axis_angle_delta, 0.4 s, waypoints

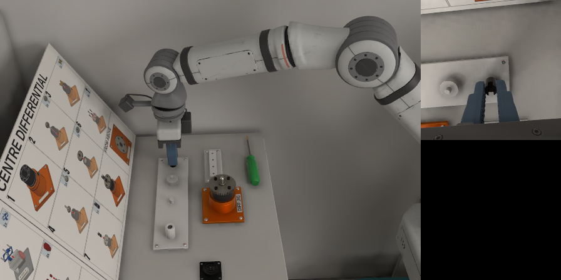R 689 -154 32, 1 0 -100, 2 -100 0, 14. Base. Camera 595 675 794, 1 -76 -65, -100 0 -2

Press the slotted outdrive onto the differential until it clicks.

position: -0.2 0.3 2.0; gripper: 0.0
base: 0.0 0.0 0.0
